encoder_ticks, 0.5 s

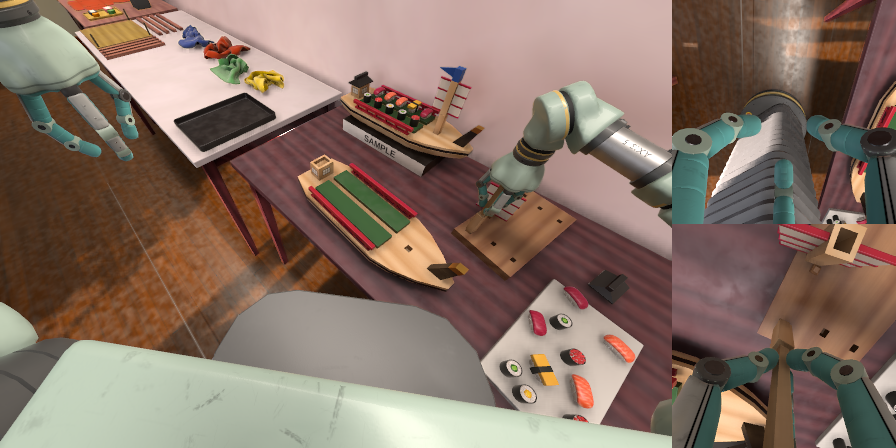R joints 78 48 -74 92 -139 120 -38, 529 -307 132, 0 -1 -100, -77 -64 0, 9, tips 0 -14 146, 10 5 146, -11 6 146. L joints 129 70 -97 110 -126 147 -18, 368 392 358, 0 0 -100, 100 -6 0, 46, tips 0 31 146, 27 -16 147, -26 -16 147. Torso joints 362. Base. Camera 98 11 587, 58 8 -81, 14 -99 0
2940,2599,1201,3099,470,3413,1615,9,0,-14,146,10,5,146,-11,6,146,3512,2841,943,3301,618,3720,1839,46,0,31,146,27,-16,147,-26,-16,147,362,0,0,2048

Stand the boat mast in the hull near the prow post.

3005,2570,1214,3193,469,3522,1655,0,0,-8,143,2,1,142,-2,1,142,3512,2842,943,3302,618,3720,1839,46,0,31,147,27,-16,147,-27,-16,147,362,0,0,2048
